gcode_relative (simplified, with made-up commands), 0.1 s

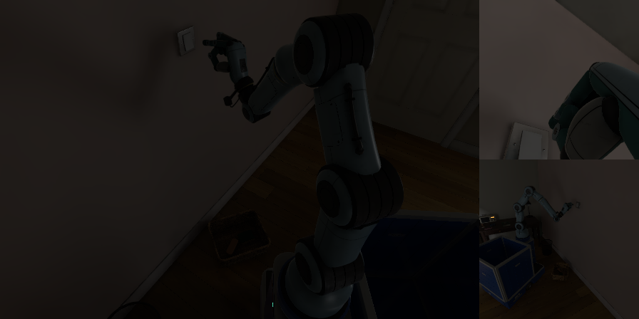R 599 -576 1109, 83 -55 13, -25 -14 96, 0, tips 25 52 96, 20 57 148, 8 52 88, -12 48 79, -27 46 71. Camera 450 310 1460, 3 -72 -70, -100 -6 1

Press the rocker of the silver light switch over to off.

G91 G1 X-10.2 Y7.0 Z-0.9
